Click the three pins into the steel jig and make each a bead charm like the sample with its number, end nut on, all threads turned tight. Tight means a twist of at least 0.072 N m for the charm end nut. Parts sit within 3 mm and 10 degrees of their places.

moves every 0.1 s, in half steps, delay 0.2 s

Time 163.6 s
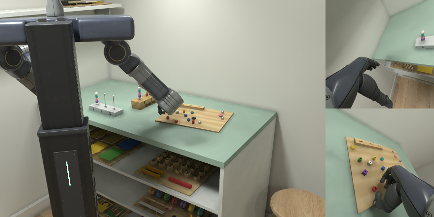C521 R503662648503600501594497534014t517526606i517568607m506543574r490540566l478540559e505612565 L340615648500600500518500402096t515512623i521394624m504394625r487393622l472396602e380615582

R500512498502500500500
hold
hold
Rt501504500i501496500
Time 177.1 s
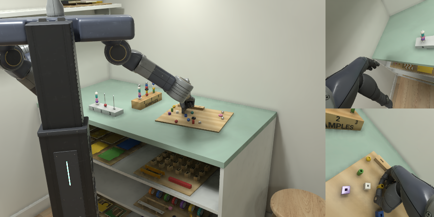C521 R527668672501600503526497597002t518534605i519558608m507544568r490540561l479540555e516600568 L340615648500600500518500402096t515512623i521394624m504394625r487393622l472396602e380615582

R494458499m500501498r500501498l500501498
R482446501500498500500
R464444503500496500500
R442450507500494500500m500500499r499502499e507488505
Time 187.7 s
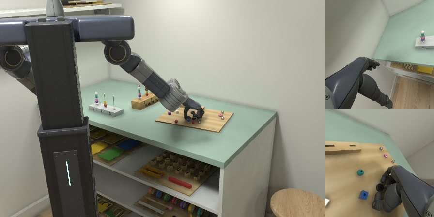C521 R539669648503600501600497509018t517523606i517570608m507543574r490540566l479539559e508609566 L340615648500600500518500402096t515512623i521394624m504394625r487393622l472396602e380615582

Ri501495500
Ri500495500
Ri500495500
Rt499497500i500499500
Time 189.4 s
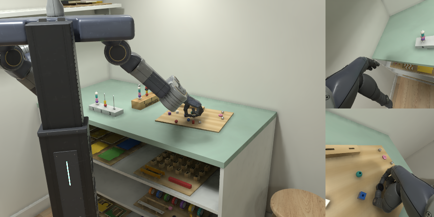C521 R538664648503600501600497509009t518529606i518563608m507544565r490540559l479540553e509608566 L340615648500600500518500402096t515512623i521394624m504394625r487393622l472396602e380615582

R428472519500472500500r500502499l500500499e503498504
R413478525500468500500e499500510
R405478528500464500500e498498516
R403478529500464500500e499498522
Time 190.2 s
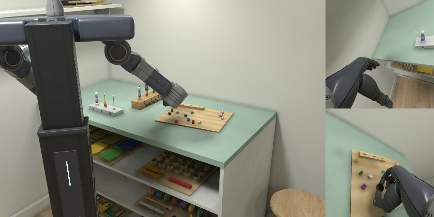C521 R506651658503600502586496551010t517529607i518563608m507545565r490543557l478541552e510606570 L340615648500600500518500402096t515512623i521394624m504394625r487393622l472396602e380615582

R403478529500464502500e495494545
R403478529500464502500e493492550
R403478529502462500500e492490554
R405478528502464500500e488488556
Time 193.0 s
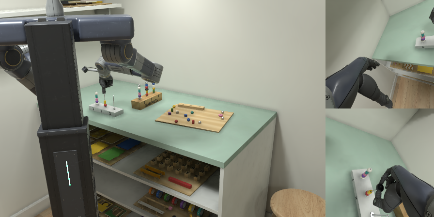C521 R412641687499600504484496599010t517529607i518563608m507545565r490543557l478541552e485595620 L340615648500600500518500402096t515512623i521394624m504394625r487393622l472396602e380615581

hold
R500500498
hold
hold
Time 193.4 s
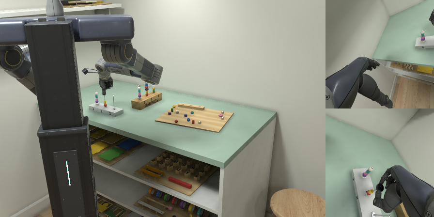C521 R412643687499600504484496599010t517529607i518563608m507545565r490543557l478541552e485596620 L340615648500600500518500402096t515512623i521394624m504394625r487393622l472396602e380615581

R500518498500498500500
R499538496
R499544496e495512495
R500538498i501496498
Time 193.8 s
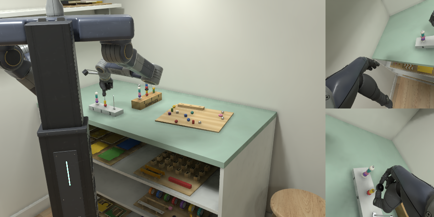C521 R412646687499600504483496599010t517529607i518563608m507545565r490543557l478541552e485596619 L340615648500600500518500402096t515512623i521394624m504394625r487393622l472396602e380615581

R500522498t500501500i500499500
Rt500499500i500501500
Rt500497500i500502500
Rt500496500i500503499
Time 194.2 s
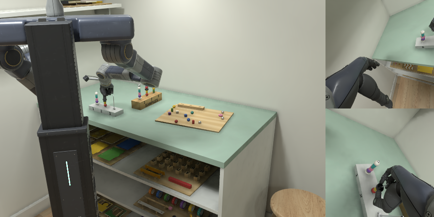C521 R412653687499600504483496599010t517529607i518564609m507545565r490543557l478541552e484599618 L340615648500600500518500402096t515512623i521394624m504394625r487393622l472396602e380615582

Rt499495500i499504500
Ri499505500m500499504r500500503l501498502
Rm500500506r500500504l501498505
Ri500502499m500500506r500500504
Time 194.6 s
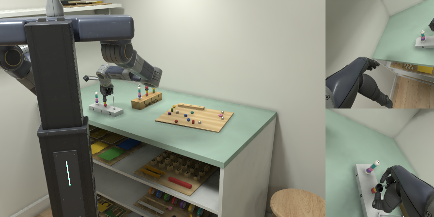C521 R412653687499600504483496599017t517524607i517568608m507545565r490543557l478541552e485599618 L340615648500600500518500402096t515512623i521394624m504394625r487393622l472396602e380615582

Rm500500505r500497504
Rm500499504r500498504l500500502
Rl500500502
Rr500500502
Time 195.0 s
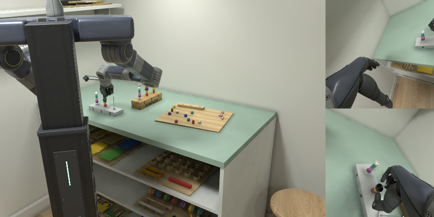C521 R412653687499600504483496599019t516523607i517571608m507544572r490541563l479539557e485599618 L340615648500600500518500402096t515512623i521394624m504394625r487393622l472396602e380615582

Rl500500502
Rr500500501
R500496498
R500478498
R500456498t501503499i500497500
R503442495500502500500i500498500m500500499r500500499l500500499
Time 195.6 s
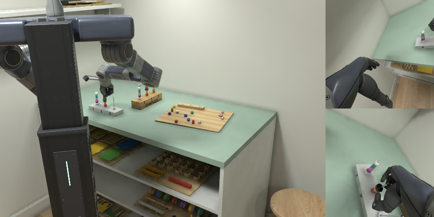C521 R412652687499600504483496599019t516523607i517571607m507543574r490540566l478539560e485599618 L340615648500600500518500402096t515512623i521394624m504394625r487393622l472396602e380615582

R511438492500506500500i500497500m499500500r499500500l501500500e510476511
R526450484500516500500e515482504
R541468478500526500500i500499500r500500501
R554484470500532500500i500498500r501500500
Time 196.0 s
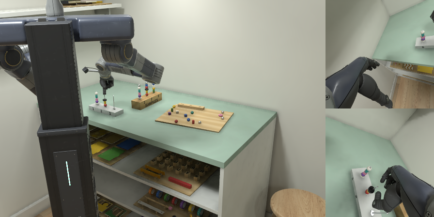C521 R413640686499600504487496599015t517526606i517568607m506543574r490540566l479539559e486595619 L340615648500600500518500402096t515512623i521394624m504394625r487393622l472396602e380615582

R563494464500534498500i500500501
R569502461500536498500i500501500
R569504463500536500500i500501500r499500500e525516466
R567506464498536500500e524512468
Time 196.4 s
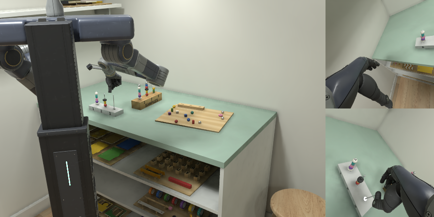C521 R426637679500600504512496599014t517526606i517567608m506543574r491540566l479539560e492597615 L340615648500600500518500402096t515512623i521394624m504394625r487393622l472396602e380615582

R567510462498538498500e519516467
R567512462500538498500
R567512464500536498500
R567514464498536498500
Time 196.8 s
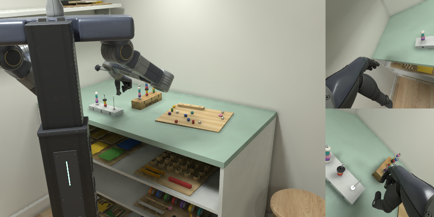C521 R442638671501600504540496592015t517526606i517568608m506543574r490540566l479539560e497601606 L340615648500600500518500402096t515512623i521394624m504394625r487393622l472396602e380615582

R565516464498536500500e514516461
R565516464500536500500e514514459
R567516464500538498500e510514458
R565516464500536498500e508514458
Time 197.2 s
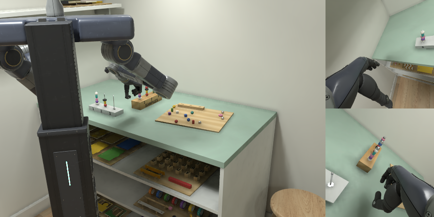C521 R457642664502600503563497577015t517526606i517568608m506543574r490540566l479539560e501606596 L340615648500600500518500402096t515512623i521394624m504394625r487393622l472396602e380615582

R565514464500536500500e506514459
R565514462500536500500e506514459
R565514464500536498500e504512461
R565516464498538498500e501510464
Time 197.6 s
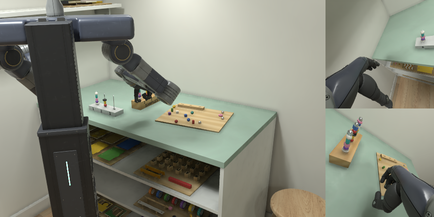C521 R472646656502600503583497556015t517526606i517568608m506543574r490540566l479539560e503609586 L340615648500600500518500402096t515512623i521394624m504394625r487393622l472396602e380615582

R567516464498538500500e501508464
R565514464500536500500
R565514464500536498500
R565516464500536498500
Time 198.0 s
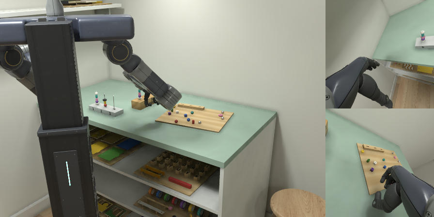C521 R487649648503600501595497531015t517526606i517568608m506543574r490540566l479539560e504611577 L340615648500600500518500402096t515512623i521394624m504394625r487393622l472396602e380615582

R565516464500536500500
R567514464500536500500e500502474
R563512464500536500500e501500480
R552510470500530498500
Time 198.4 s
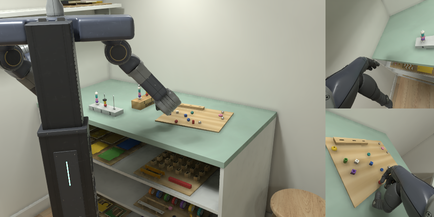C521 R502653641503600500600497503015t517526606i517568608m506543574r490540566l479539560e503614568 L340615648500600500518500402096t515512623i521394624m504394625r487393622l472396602e380615582

R537508478500520498500
R518504487500510500500
hold
R498498498
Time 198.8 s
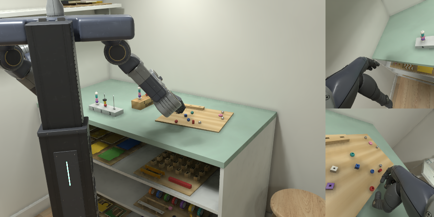C521 R513656635503600500599497484015t517526606i517568608m506543574r490540566l479539560e503614564 L340615648500600500518500402096t515512623i521394624m504394625r487393622l472396602e380615582

hold
R500500498
R500512500
R502528502500500498500
R503540504
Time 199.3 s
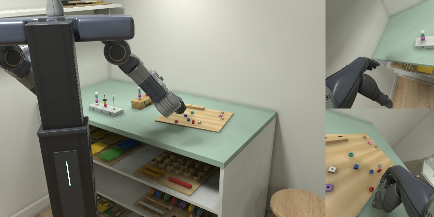C521 R514656635503600500599497483015t517526606i517568608m506543574r490540566l479539560e503614564 L340615648500600500518500402096t515512623i521394624m504394625r487393622l472396602e380615582

R502544502500502500500e494506503
R502538500
R500526498
R498512498
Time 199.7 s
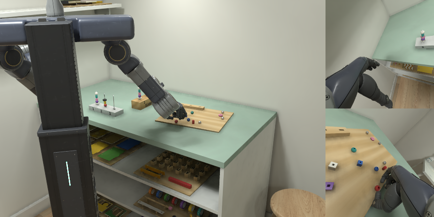C521 R514665636504600499598496482015t517526606i517568608m506543574r490540566l479539560e501616564 L340615648500600500518500402096t515512623i521394624m504394625r487393622l472396602e380615582

hold
hold
Rt500504501i500496500
Ri500495500
Rt500504500i501495500
